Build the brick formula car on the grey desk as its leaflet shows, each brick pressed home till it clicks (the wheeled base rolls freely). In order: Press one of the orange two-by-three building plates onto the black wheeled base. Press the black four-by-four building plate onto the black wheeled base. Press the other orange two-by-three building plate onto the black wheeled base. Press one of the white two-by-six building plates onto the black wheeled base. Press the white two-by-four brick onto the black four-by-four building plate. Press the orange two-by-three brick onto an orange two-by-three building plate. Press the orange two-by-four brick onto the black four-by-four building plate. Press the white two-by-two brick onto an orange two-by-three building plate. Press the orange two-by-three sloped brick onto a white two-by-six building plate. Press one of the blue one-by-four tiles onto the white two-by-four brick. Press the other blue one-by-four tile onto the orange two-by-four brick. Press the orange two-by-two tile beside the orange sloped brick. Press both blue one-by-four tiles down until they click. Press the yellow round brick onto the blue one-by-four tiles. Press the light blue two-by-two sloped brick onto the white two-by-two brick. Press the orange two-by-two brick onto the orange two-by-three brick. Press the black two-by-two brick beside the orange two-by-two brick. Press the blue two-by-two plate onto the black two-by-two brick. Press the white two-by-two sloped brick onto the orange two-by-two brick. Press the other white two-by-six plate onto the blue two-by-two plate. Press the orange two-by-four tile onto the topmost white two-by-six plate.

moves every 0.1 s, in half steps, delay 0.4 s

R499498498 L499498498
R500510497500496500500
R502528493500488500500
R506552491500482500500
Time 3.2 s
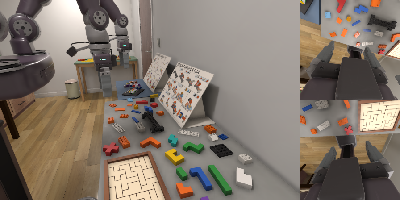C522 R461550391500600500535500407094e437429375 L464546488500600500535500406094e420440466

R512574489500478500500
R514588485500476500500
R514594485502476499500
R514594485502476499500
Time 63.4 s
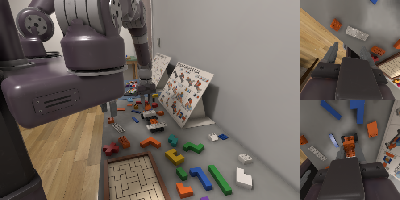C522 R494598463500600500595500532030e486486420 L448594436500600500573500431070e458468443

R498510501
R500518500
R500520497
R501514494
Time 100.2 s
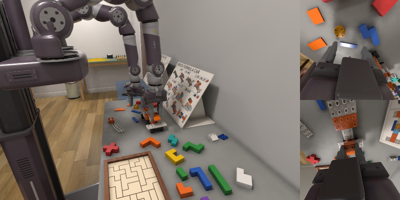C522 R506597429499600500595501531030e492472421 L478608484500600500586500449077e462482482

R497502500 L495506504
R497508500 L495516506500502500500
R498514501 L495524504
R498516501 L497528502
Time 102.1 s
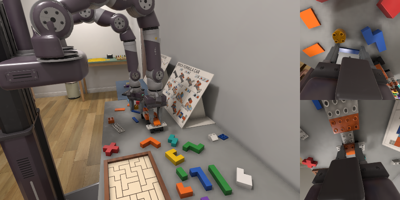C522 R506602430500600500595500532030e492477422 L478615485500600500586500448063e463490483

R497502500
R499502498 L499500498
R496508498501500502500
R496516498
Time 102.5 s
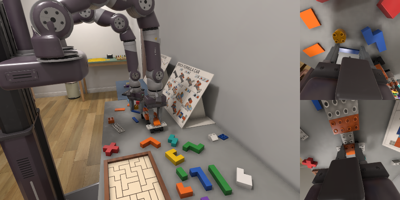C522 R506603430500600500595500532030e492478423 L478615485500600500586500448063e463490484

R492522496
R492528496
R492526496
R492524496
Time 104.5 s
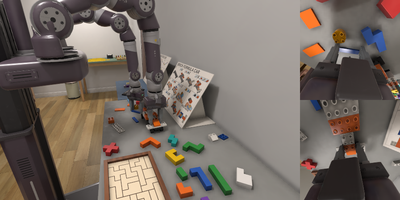C522 R506604430500600500595500531038e493479423 L478615485500600500586500448063e463490483

R441464455500534500500 L509424486500512500500
R428476444498548501500 L526430468500524500500
R426488443500556503500 L543446447501536502500
R441496455501554502500 L555466433501542502500
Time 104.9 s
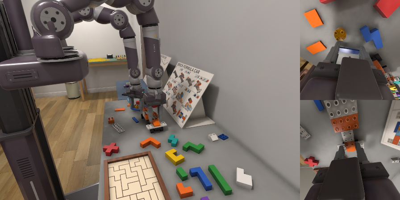C522 R503597428500600500596500526038e491472421 L478608485500600500585500447063e462482483

R459498469500544500500 L563482427500542500500
R478500484498526501500 L563492427499542498500
R492500496e429504466 L560496430497542500500
Re430504468 L558500431497542500500
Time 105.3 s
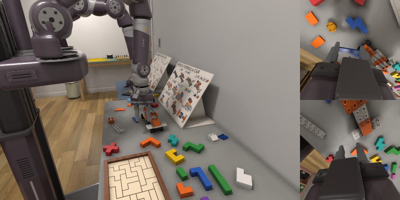C522 R489594416500600501599500488038e488467416 L486596474500600501569501428063e462473474

R497498500e420504460 L552504436499538498500
Re420504460 L533514457499526498500
Re419504459 L517522479499512498500
Re419504459 L505516494499504498500
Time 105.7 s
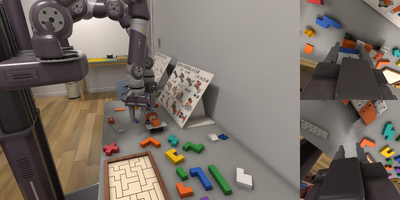C522 R486594414499600500597501476038e488467415 L500595459499600500543501410063e464478463

Re419504459 L500506500
Re419504459
Re419504459
Re419504459
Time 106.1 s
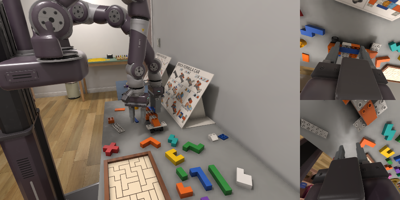C522 R486594414499600500597501477038e488467415 L506599452499600500531500405063e465485459

Re419504459
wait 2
L499498496
L500500493
L499500496
L500500500
hold
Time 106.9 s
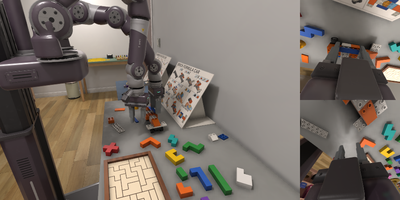C522 R486594414499600500597501477038e488467415 L506599452500600500531500405063e465485459

hold
hold
L497498500
hold
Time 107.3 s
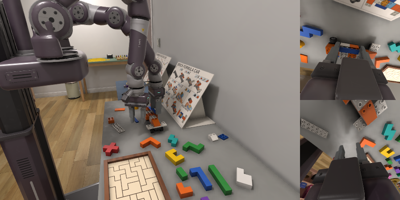C522 R486594414499600500597501477038e488467415 L506599451500600500531500405063e465486459

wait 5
L498500501
L498502501500502500500
L496504501
L496504501
L493508500
L491516502
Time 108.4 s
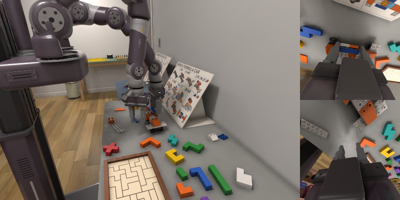C522 R486594414499600500597501477038e488467415 L506600451500600500531500405063e466486459

L488524501
L484528502
L483528501
L484526502
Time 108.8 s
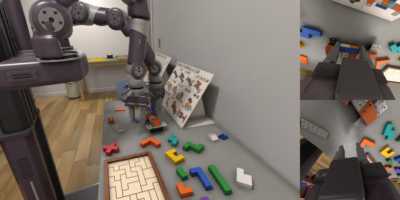C522 R486594414499600500597501477038e488467415 L506600451500600500531500405063e466487459

L490514503
L494502502
L496498501
L497498500
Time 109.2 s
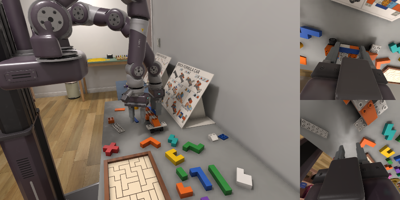C522 R486594414499600500597501477038e488468415 L506601451501600500531500405063e466488459

hold
hold
L497498502500500500500
L497498502500500500510
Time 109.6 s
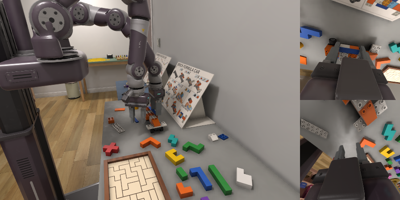C522 R486594414499600500597501477038e488467415 L506601451500600500530500405063e466487459

L498498501500500500508
hold
hold
hold
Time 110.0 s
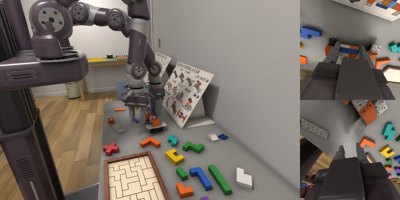C522 R486594414499600500597501477038e488467415 L506601451500600500531500405065e466487459

hold
L492482506
L485468516500502500500
L468476544500508500500
R497498502500502500500 L449492572500512500474
R495500516500514500500 L440500586500516500500
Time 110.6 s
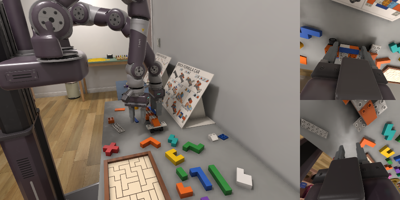C522 R486594414499600500597501477038e488467415 L506601451500600500530500405071e465486459

R491504534499528498500 L437506588500516500500
R487510555499538498500 L437510588501516502500
R484512572500544500500 L437510588503516500500
R482514582500546500500 L437510588502516499500
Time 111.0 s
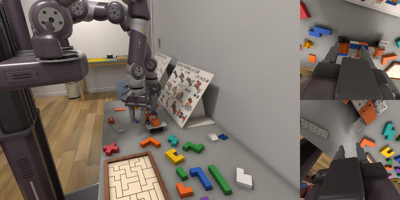C522 R486594415499600500597501474038e487467416 L498597463500600500524500403045e464478468

R479514584500546500500 L437510588500518500500
R478516587502546499500 L437510588501518502500
R481518587500546497500 L437512588501516502500
R482520579500546500500 L439514584503516500500
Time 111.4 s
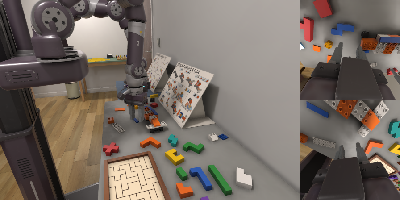C522 R483597428499600500585500447038e481470430 L485599482500600500512500401045e461476482

R483524571500544500500 L442518579502516499500
R490526550502528499500 L461524555500510500500
R497524525502512499538 L480528530500504500500
R499516508 L493518510
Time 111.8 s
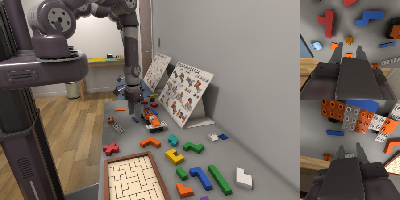C522 R479601447500600500561500421038e473475443 L471602501500600500499500400045e456477499

R500506500 L497506500
hold
R499498498500502500500
L499498498500502500500
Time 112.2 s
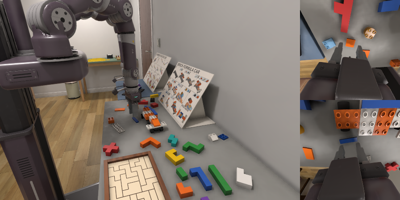C522 R476607457500600500546500411062e470481447 L464607512500600499492499400045e453481507

hold
hold
hold
hold
